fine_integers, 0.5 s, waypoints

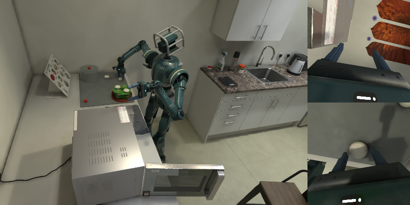R 217 -506 936, -1 1 -100, 17 -99 -1, 68. L 560 291 1309, 100 -2 -9, 9 -2 100, 88. Base. Camera 1120 1242 2056, -51 -63 -59, -82 56 11
21736,-50594,93611,-31244,-2602,103,6796,55966,29081,130876,12979,12523,11683,8792,0,0,0

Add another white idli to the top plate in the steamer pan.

21821,-50556,92759,-31257,-2602,90,5096,55987,29120,130859,12976,12526,11683,8792,7,18,1
